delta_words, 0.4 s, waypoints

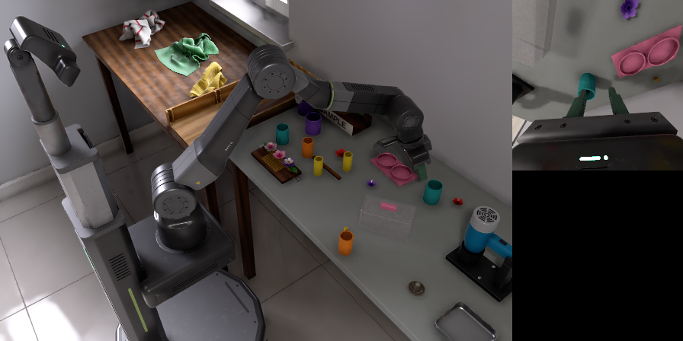R 420 966 1000, 35 94 6, -17 0 99, 41. Base. Camera 1068, -3 69 73, 100 5 0

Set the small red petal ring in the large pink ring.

R right 93 down 11 near 32 cw 2 tipright 1 B500500500
